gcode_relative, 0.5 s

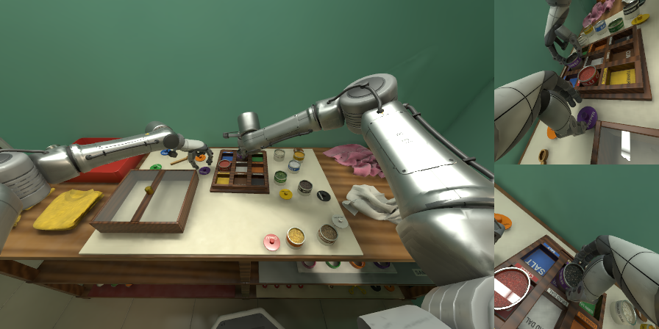R 773 -91 75, 0 1 -100, 100 -6 0, 47, tips 13 19 134, 26 82 136, 6 81 136, -12 47 60. L 729 100 60, 3 -5 -100, -45 89 -6, 39, tips 14 -22 134, 26 -78 135, 7 -78 136, -11 -44 71. Base. Camera 140 -13 566, 73 -12 -67, -16 -99 0

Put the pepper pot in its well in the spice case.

T1 G91 G1 X-0.6 Y0.0 Z-11.3 A0.0 B0.0 C0.0 S31.6
T2 G91 G1 X0.0 Y0.0 Z0.0 A0.0 B0.0 C0.0 S33.9
T2 M100 (thumb) 0.3 -3.0 0.0
T2 M100 (index) -0.2 1.7 -0.2
T2 M100 (middle) -0.1 1.4 -0.7
T2 M100 (ring) 0.0 0.2 0.2
